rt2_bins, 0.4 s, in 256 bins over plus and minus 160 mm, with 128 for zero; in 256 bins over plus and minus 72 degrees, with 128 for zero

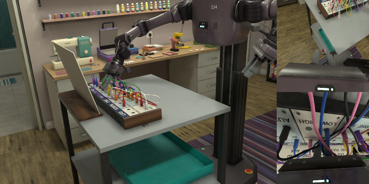R 680 -231 69, 68 4 -73, -7 100 0, 10. L 444 429 207, 32 -45 -83, -70 -71 12, 22. Base. Camera 1323 942 491, -56 -76 -33, -79 61 -6

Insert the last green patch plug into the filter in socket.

0 131 129 142 129 125 128 254 129 128 127 128 128 128 205 128 128 128
